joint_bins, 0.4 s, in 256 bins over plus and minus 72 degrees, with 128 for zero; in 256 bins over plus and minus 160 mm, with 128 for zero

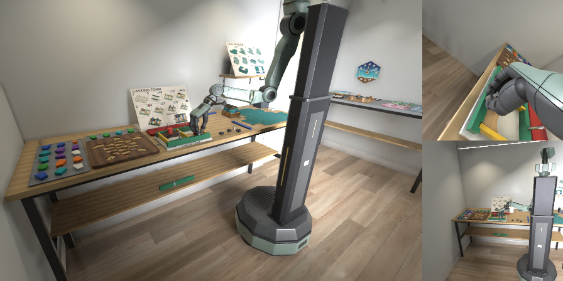R joints -72 10 91 15 -64 -25, 197 563 73, 1 6 -100, -7 100 6, 11, tips 19 39 148, 31 68 150, 8 71 150, -14 52 67. Torso joints 792. Base. Camera -779 1112 488, 77 -50 -39, -54 -84 1

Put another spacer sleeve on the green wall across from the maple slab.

134 126 147 135 108 120 70 128 123 128 128 137 128 128 135 128 128 126 135 128 128 128 128
